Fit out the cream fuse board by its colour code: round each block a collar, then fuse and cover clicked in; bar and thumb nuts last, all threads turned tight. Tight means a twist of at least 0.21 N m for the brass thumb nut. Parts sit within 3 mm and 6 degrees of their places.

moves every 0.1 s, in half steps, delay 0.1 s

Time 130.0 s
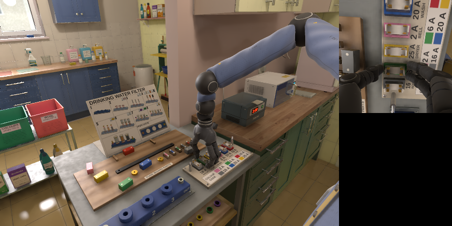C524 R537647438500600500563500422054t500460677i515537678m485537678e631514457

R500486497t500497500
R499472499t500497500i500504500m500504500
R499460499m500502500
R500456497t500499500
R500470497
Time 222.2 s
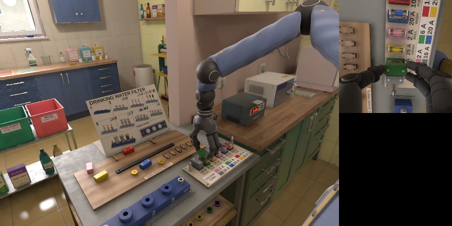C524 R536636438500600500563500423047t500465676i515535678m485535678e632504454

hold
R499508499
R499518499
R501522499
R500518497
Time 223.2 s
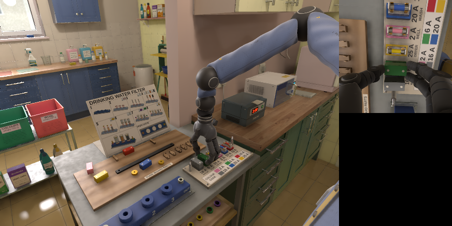C524 R536642438500600500563500423047t500465676i515535677m485535677e632509456

hold
R500504497t500524493i500482495m500481495
R500508497t500536486i500472491m500471491
R500514497t500538485i500470491m500470490
R500520497m500469490
R501524499t500538485i500470491m500470491
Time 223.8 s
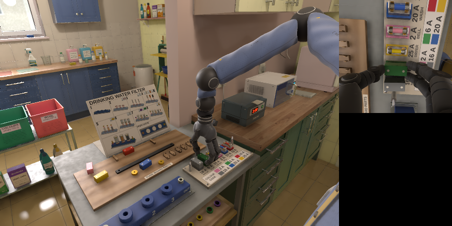C524 R536643438500600501563501423046t500466675i515534677m485534677e631510456

R503528497
hold
hold
R503518497t500529490i500477494m500477494
R503510497t500510498i500492499m500492499
R503506497t500499500i500501500m500501500
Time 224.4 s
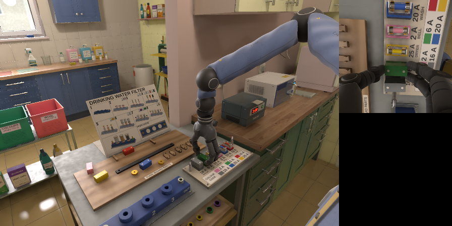C524 R536643439499600501563501422046t500466675i515535677m485535677e631511456

R501502496t500498500i500501500m500501500
R501500496t500497500i500502500m500502500
R501494496t500497500i500503500m500503500
R501482496t500497500i500503500m500503500
R499468496
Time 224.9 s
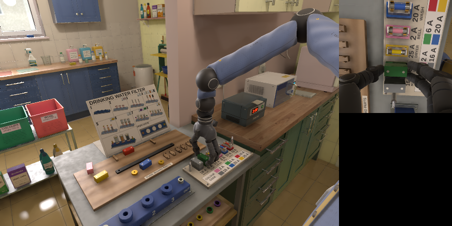C524 R536644439500600500563500423053t500462675i515538677m485538677e632511456

R486448495500502500500e500472492
R470438491500508500500t500498500e484466490
R437448484500520500500t500498501i500501500m500501500e449474495
R408470481499534499500t500498501e414488500
R391486478500540500500t500498501i500501501m500501501e395496499
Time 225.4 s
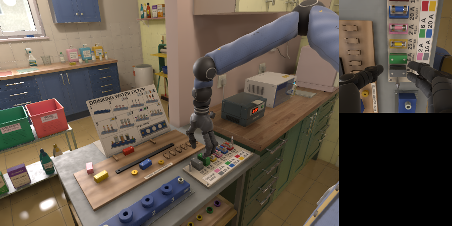C524 R530632437499600500557501418058t500459675i515540677m485540677e627503454

R389496477500540500500
R392498477501540501500
R392498477501542501500
R392498477501542501500e398514488
R389498474501540501500e396514484
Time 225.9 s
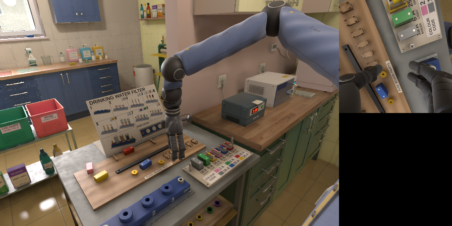C524 R500630432500600500522500403061t500458676i515541678m485541678e598504453

R389498474501540501500e399518481
R391496475501540501500e402522478
R391498478501542501500e405524475
R391498478501542501500e406524471
R391498475501540501500e403526465
